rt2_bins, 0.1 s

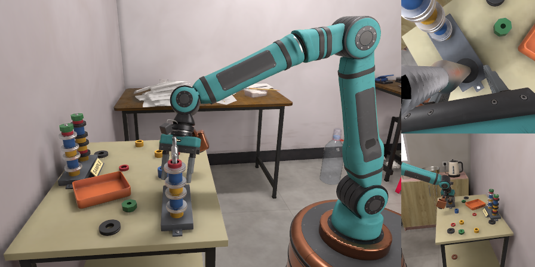R 744 225 61, 12 42 -90, 96 -26 0, 64. Camera 668 1002 489, 1 -94 -35, -100 0 -1

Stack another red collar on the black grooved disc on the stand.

0 137 114 132 128 128 128 144
